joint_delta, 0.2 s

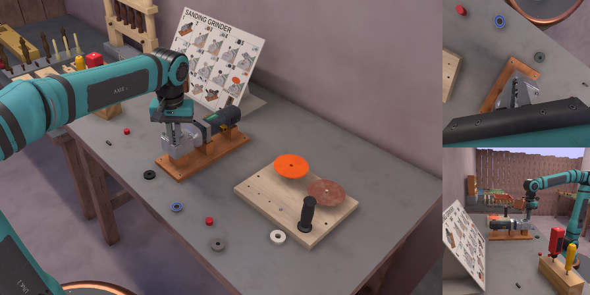R joints -46 -11 114 0 77 -30, 388 344 133, 0 0 -100, -97 24 0, 8. Base. Camera 341 -538 810, 16 76 -63, 98 -20 0

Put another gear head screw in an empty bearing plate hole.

R500500500501501499493 B500500500
